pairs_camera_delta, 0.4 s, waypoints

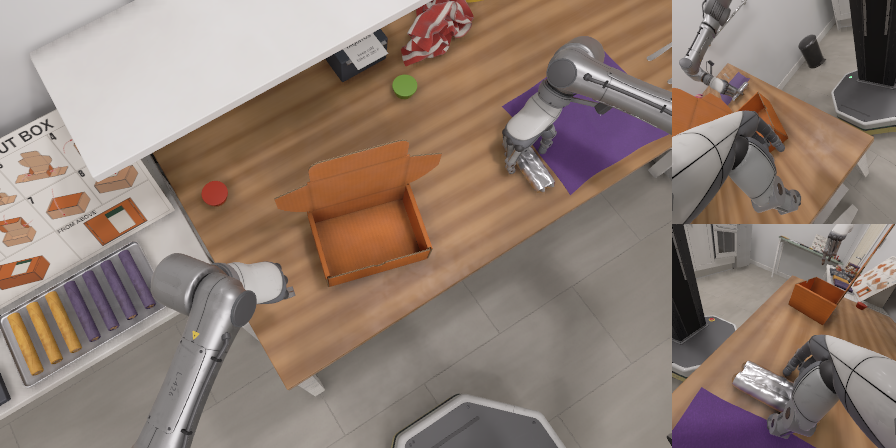R 400 -135 1213, 24 46 85, -87 50 -3, 40, tips 12 12 134, 16 89 136, 7 47 80, -11 44 71. L -131 133 1017, -15 28 95, -95 22 -22, 41, tips 12 -12 134, 16 -90 135, 7 -47 80, -11 -43 71. Base. Camera 1136, -3 -32 -95

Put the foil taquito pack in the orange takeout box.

R: position x=+0 y=+1 z=+0 rotation rx=+0.1 ry=+0.1 rz=+0.0 grip=-5 thumb thumb_x=+1 thumb_y=+3 thumb_z=+0 index index_x=+0 index_y=-5 index_z=+0 middle middle_x=+0 middle_y=+0 middle_z=+0 ring ring_x=+0 ring_y=+0 ring_z=-1 | L: position x=+0 y=+0 z=+0 grip=-1 thumb thumb_x=+0 thumb_y=+0 thumb_z=+0 index index_x=+0 index_y=+1 index_z=+0 middle middle_x=+1 middle_y=+0 middle_z=+0 ring ring_x=+0 ring_y=+0 ring_z=-1 | base forward=+0 left=+0 turn_left=+0.0
